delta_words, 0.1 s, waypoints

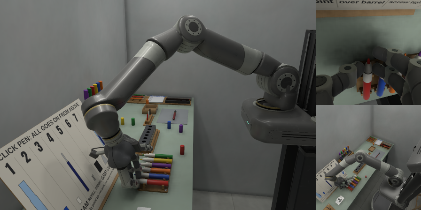R -74 487 683, 32 92 21, 14 -27 95, 11, tips 0 -19 176, 30 15 178, 0 16 178, -30 125 157. Base. Camera 522, 0 32 95, 100 1 0

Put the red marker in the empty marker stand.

R up 19 near 3 tipaway 0 close 11t500509496i500492497m500492496r500495504 B500500500
